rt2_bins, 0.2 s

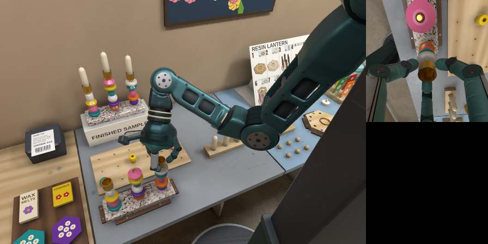R 149 335 173, 1 0 -100, 96 -27 1, 33, tips 0 -25 153, 22 12 153, -21 12 153. Base. Camera -283 315 730, 73 -7 -68, -7 -100 3

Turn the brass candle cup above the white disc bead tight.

0 127 128 128 128 128 125 213 128 132 128 124 126 128 131 126 128 128 128 128
